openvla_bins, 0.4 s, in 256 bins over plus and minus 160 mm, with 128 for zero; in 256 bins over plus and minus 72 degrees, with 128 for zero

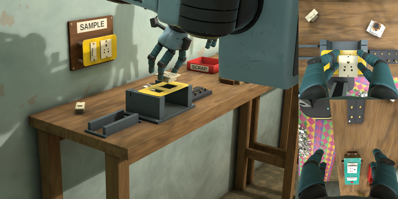R 261 -176 1502, 0 95 31, -79 -19 58, 112, tips 19 -66 131, 19 66 131, -19 66 131, -19 -66 131. L 39 -84 1294, -29 82 50, 62 -23 75, 39, tips 19 27 131, 19 -27 131, -19 -31 132, -19 31 132. Base. Camera 434, 0 -95 -31

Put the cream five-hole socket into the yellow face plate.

128 128 128 128 128 128 255 128 128 128 128 128 128 128 128 128 128 128 128 128 128 128 128 128 128 89 128 128 128 128 128 128 128 130 127 128 126 127 128 128 128
